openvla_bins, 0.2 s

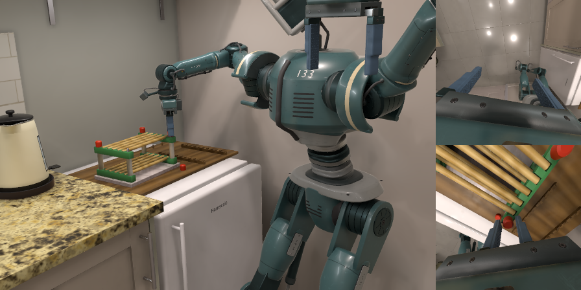R -170 -48 1649, 4 96 27, -19 -26 95, 30. L 195 -129 733, 4 96 27, -56 -20 81, 110. Base. Camera 535, -4 -96 -27

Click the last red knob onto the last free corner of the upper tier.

128 128 128 128 128 128 82 128 128 128 128 128 128 255 128 128 128
